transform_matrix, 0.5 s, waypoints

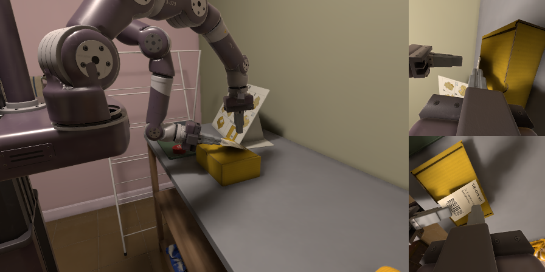R 548 -29 1010, 6 -1 -100, 93 -36 6, 0. L 470 -1 973, 90 -35 -27, -25 10 -96, 0. Base. Camera 25 -677 1272, 47 82 -33, 86 -51 -3
right matrix: 0.361 0.930 0.065 0.548 0.932 -0.362 -0.008 -0.029 0.016 0.063 -0.998 1.010; gripper: 0.000
left matrix: -0.368 -0.247 0.896 0.470 -0.930 0.102 -0.354 -0.001 -0.004 -0.964 -0.267 0.973; gripper: 0.000
base: 0.000 0.000 0.000

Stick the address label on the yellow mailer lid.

right matrix: 0.361 0.930 0.064 0.547 0.932 -0.362 -0.009 -0.016 0.015 0.063 -0.998 0.955; gripper: 0.003
left matrix: -0.369 -0.247 0.896 0.467 -0.930 0.102 -0.354 0.000 -0.004 -0.964 -0.267 0.960
